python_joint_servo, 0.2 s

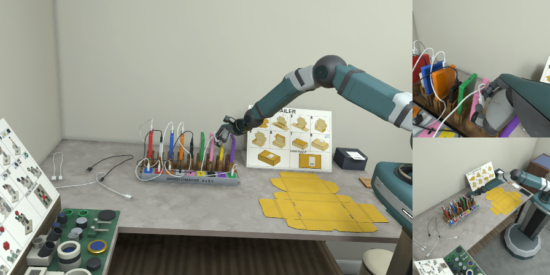R joints 55 67 70 -5 41, 524 -601 148, 49 -1 -87, 6 -100 4, 1, tips 19 35 107, 18 58 108, 7 45 62. Torso joints 767. Base. Camera 695 742 707, -9 -93 -37, -99 6 10
arm.servo_j([0.957, 1.161, 1.227, -0.082, 0.713])
arm.gripper.move(0.001)
arm.move_thumb(0.019, 0.035, 0.107)
arm.move_index(0.018, 0.058, 0.108)
arm.move_middle(0.007, 0.045, 0.062)
torso.move(0.767)
base.move(0.000, 0.000, 0.000)

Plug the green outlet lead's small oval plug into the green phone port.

arm.servo_j([0.955, 1.162, 1.221, -0.078, 0.711])
arm.gripper.move(0.000)
arm.move_thumb(0.020, 0.041, 0.104)
arm.move_index(0.019, 0.054, 0.106)
arm.move_middle(0.007, 0.045, 0.063)
